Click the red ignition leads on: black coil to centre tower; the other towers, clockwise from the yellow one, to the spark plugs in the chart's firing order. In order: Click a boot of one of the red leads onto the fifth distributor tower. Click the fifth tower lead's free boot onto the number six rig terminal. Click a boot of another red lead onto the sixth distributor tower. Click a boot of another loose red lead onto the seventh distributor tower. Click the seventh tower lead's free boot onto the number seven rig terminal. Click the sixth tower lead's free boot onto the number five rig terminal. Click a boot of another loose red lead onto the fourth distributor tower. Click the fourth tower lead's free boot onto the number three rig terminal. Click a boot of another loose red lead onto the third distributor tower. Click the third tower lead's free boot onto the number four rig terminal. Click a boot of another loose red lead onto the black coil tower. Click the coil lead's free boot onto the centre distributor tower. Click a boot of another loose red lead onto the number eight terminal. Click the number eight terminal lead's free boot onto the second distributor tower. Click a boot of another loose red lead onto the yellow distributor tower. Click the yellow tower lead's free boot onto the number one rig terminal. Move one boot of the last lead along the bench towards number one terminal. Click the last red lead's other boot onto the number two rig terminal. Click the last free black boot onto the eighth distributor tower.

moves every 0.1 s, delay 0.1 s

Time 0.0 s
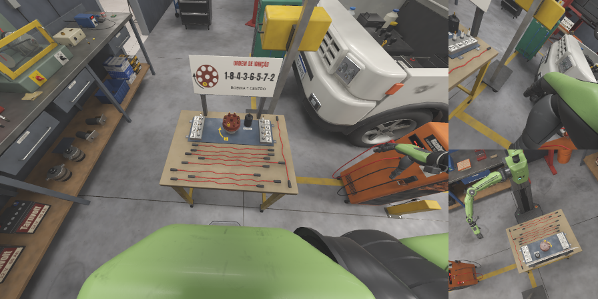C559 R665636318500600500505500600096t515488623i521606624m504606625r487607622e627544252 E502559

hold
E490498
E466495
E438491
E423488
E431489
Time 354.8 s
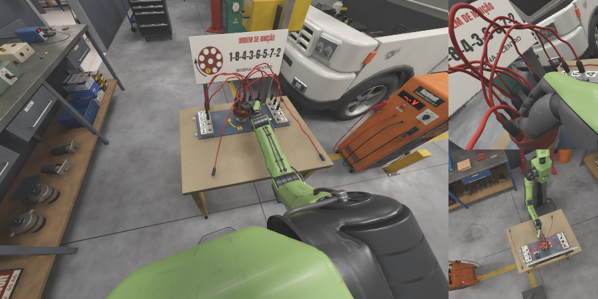C555 R527633416437541566573502568000t517542622i517562626m506544563r490543556e554620297 E482556

hold
R498526498t504536477i508452470
hold
hold
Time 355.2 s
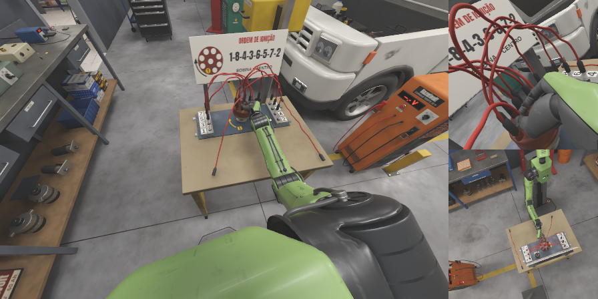C555 R527633417437541566573501569000t518543622i518564626m506545563r490543556e554621297 E482556

hold
hold
hold
hold
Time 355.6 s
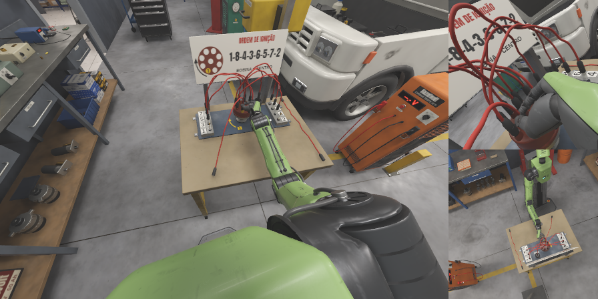C555 R527633417437541566573501569000t519543622i518564626m506545563r490543556e554621297 E482556

R499519500494501500500t501525487i503465484
R500512501494502500500t500506498i500491498
R501506502t500499500i500501500
R501502502t500499499i499504500
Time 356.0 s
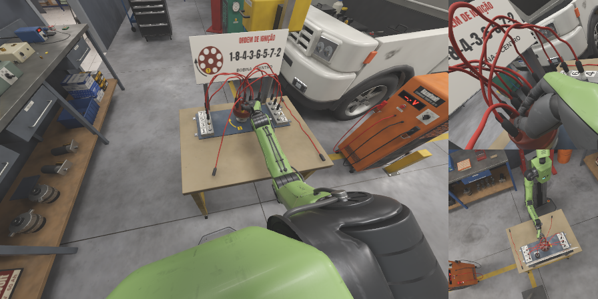C555 R528633416438543566574503568000t519540623i518563626m506545563r490543556e554620296 E482556

R501500502498501500500t500499499i500505500
R502497501t499495500i500505500m500500501r500500501
R508494495500501499500t497489501i499504500m500499505r500498505
R515493487501501498500t496487501i497500499m500498507r500497506
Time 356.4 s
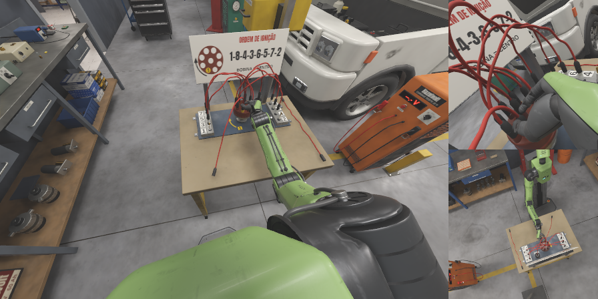C556 R529632415439544565574505567006t519535623i518569626m506545564r490543557e555620296 E482556

R520494479502499493500t497492501m500499507r500498506
R521497474502496487500m500500506r500500505
R514501473501493481500m500500502
R505504472499491478500t500501500m500500502r500500502
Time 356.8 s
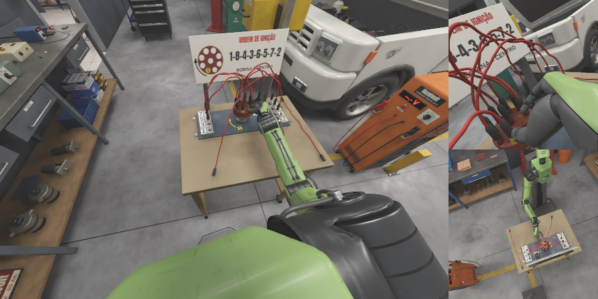C556 R537630406443551565572493569015t515525624i515568625m506543572r490540564e564621289 E482556

R493506471496490476500m500500502
R485507468492489474500
R479507465489488474500m500501501
R477506462488487475500t500501500i500498500
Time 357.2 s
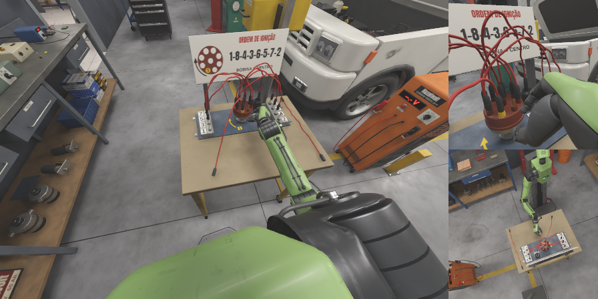C556 R534634393457574552555476580015t515526624i515568625m506543574r490540566e568623282 E482556

R476504459487486476500t500510498i501490498m500500499r500500499
R478503456486484476500t500502500i500498500m500500501r500500501
R480501454486482477500t500506499i500494499m499500500r501500500
R481498452486481479500t501517495i502484495m500500497r500500498
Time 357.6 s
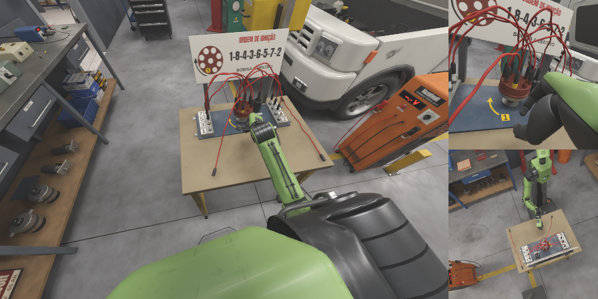C556 R526636375478593529529478593007t515531623i516563624m506543574r490540566e561627277 E482556

R483496450486480480500t500503500i500497500m500501500r500500499
R486495449486478481500t501514495i502486495m500500499r500500498
R489494452487479483500t499489503i498510503m500500502r500500502
R492494456488480486500
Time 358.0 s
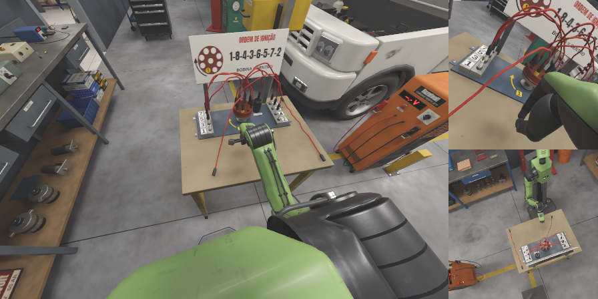C556 R522634356497600509499491600000t516540621i517554623m506544573r490540564e552630273 E482556

R494494462490483489500
R496495469492485492500
R497497481495491495500
Ri500501500
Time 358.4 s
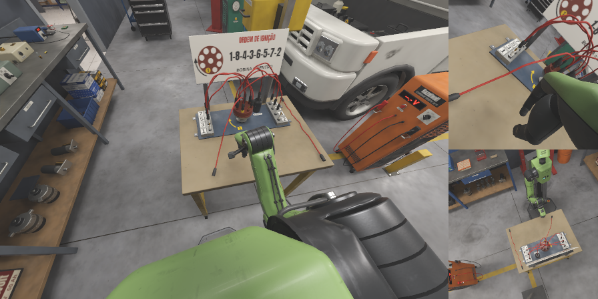C556 R520632338514599496472508596008t515530624i515563625m506544574r490540566e545631270 E482556

hold
hold
hold
hold
B500500501
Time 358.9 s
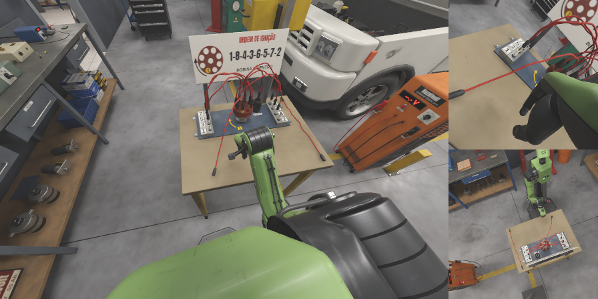C556 R520632337515599495471509595009t515529624i515563625m506544574r490540566e544631270 E482556

B500500505
B500500511
B500500518
B500500523
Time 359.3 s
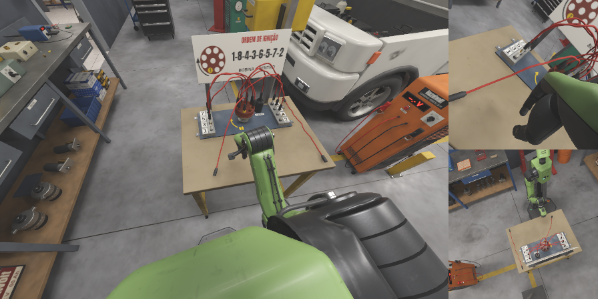C556 R520632337515599495471509595009t515529624i515563625m506544574r490540566e544631270 E482556

B500500529
B500500534
R499500500 B500500540
B500500545
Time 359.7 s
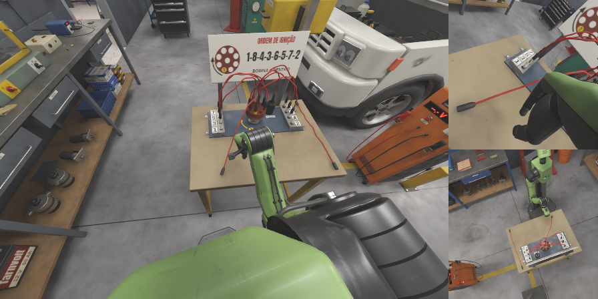C556 R520632337515599495471509595009t515529624i515563625m506544574r490540566e544631270 E482556

R499500500500500500500 B500500550
B500500555
B500500559
B501500564
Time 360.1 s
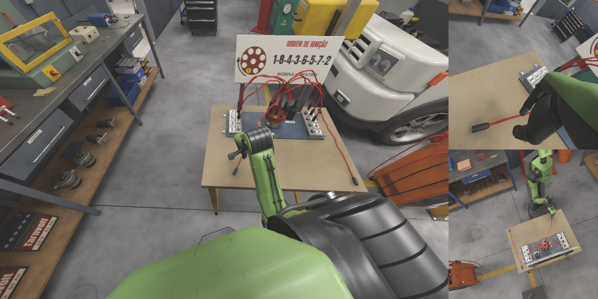C556 R520632337515599495471509595009t515529624i515563625m506544574r490540566e544631270 E482556

B501500568
B500500572
B500500575
B500500578
